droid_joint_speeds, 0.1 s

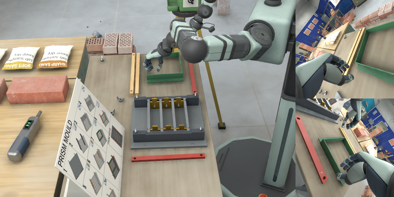R joints 136 7 43 125 20 16 -24, 415 16 81, 0 -1 -100, 73 68 0, 19, tips 13 23 104, 18 54 105, 3 55 105, -10 56 103. L joints 119 58 64 125 63 22 -29, 483 237 99, 2 0 -100, -100 3 -2, 20, tips 13 -23 105, 18 -55 105, 3 -56 105, -10 -56 102. Torso joints 720. Base. Camera -107 1526 1065, 34 -70 -63, -91 -41 -5

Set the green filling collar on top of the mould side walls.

[-0.06, -0.25, 0.02, -0.12, 0.25, 0.18, 0.56, 0.74, 0.000, 0.000, 0.000, 0.000, 0.000, 0.000, 0.000, 0.000, 0.000, 0.000, 0.000, 0.000, -0.08, -0.86, -0.02, -0.44, 0.42, 0.08, 1.24, 0.75, 0.000, 0.000, 0.000, 0.000, 0.000, 0.000, 0.000, 0.000, 0.000, 0.000, 0.000, 0.000, 0.000, 0.000, 0.000, 0.00]
